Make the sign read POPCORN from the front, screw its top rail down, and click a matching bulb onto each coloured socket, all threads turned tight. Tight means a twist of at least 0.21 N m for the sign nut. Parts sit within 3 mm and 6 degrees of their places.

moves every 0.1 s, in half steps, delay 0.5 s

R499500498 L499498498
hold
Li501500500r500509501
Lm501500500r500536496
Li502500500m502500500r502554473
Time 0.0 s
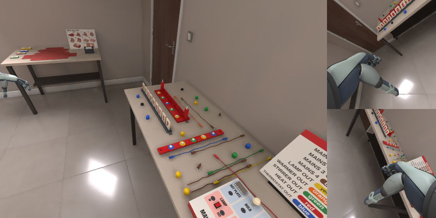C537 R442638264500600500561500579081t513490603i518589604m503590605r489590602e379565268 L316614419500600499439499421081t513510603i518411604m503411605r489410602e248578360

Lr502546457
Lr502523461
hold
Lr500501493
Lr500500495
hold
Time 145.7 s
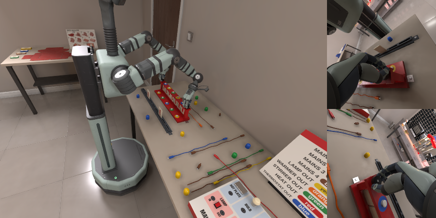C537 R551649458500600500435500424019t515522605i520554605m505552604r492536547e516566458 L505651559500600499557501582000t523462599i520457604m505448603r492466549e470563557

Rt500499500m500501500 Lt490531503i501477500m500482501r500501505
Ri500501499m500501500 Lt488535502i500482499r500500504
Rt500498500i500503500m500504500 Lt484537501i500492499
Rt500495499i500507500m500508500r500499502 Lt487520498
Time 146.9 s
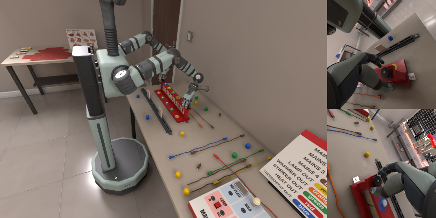C537 R552649458500600501434500425046t513510605i520568605m505569605r492534552e516566458 L507650558501600499558500581055t511496604i520428605m505428605r492466555e471563557

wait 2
R498498494 L498496496
hold
L498498496
hold
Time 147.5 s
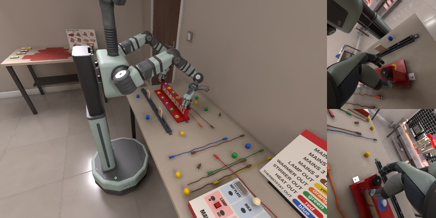C537 R552649458500600501434500425052t513507604i520571605m505572605r492534555e516566458 L507650558501600499558500581053t512493604i520428605m505428605r492466555e470563557

R497500497
Lt500497500i500502500m500502500
L498496501501500502500t500494500i500506500m500505500
L499494503500502504500t500491500i500509500m500508500
Lt500489500i500511500m500511500
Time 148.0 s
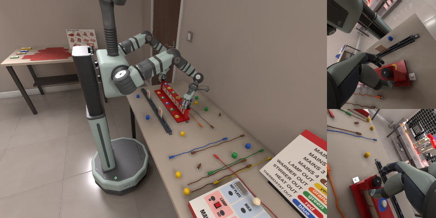C537 R552649458500600501434500425052t513507604i520571605m505572605r492534555e516566458 L507650558501600499558500581053t512493604i520428605m505428605r492466555e470563557

L499498498500500500500t500489500i500511500m500511500
L497498499t500490500i500511500m500512500
Lt500492500i500505500m500505500
Lt501503500i500505500m500505500
Lt501495499i499503499m500502499
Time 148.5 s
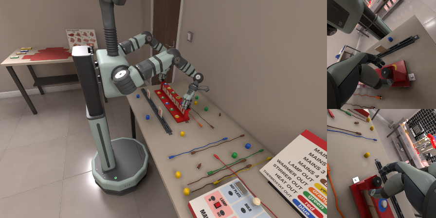C537 R552649458499600501434500425052t513507604i520571605m505572605r492534555e516566458 L507650558499600499559501581037t512485604i520436605m505436605r492466555e470564558

Lt502481494i498510497m499509496r500500498
Lt504468487i497514494m499513493
Lt504467486i498516494m499514493r500500497
L498498496500502500500t505467485i498518493m500515493
L498498496500514500500t505468486r500500498
